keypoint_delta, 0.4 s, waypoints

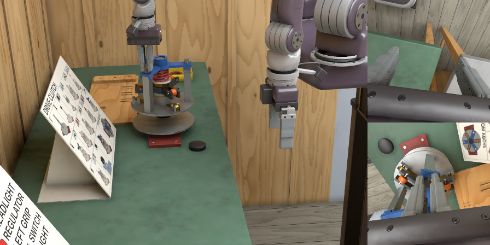R -130 611 1726, 1 100 -1, -99 1 13, 12. L 198 606 1238, 0 100 0, 9 0 -100, 94. Base. Camera 856, -1 42 91, 100 3 0

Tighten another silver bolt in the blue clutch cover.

R501501500476499486520499513 L500500500 B500500500
